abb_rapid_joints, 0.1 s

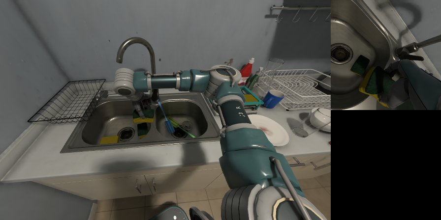R joints 96 35 -92 104 71 -101 85, 528 -102 943, -28 -10 -95, 89 -39 -22, 36, tips 15 21 124, 24 72 125, 7 72 125, -10 43 56, -22 42 51. Torso joints 622. Base. Head -25 44. Camera 128 -38 1347, 65 -30 -70, -42 -91 0
MoveAbsJ [96.1,35.2,-91.8,104.3,70.7,-101.0,85.1], vmax, fine, tool0;
g_MoveTo 35.5;
Set_thumb [14.9,21.3,123.9];
Set_index [24.0,72.1,124.9];
Set_middle [6.5,71.6,125.4];
Set_ring [-10.2,43.1,55.9];
Set_little [-21.8,41.8,50.7];
Set_torso [621.9];
Set_base [0.0,0.0,0.0];
Set_head [-25.0,44.0];

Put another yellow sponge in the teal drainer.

MoveAbsJ [96.8,44.2,-90.8,108.3,70.9,-100.8,79.3], vmax, fine, tool0;
g_MoveTo 20.0;
Set_thumb [16.0,33.3,121.9];
Set_index [23.5,65.9,123.9];
Set_middle [6.2,65.4,123.7];
Set_ring [-10.7,42.7,55.5];
Set_little [-21.1,41.6,50.9];
Set_base [-0.1,-0.1,0.0];
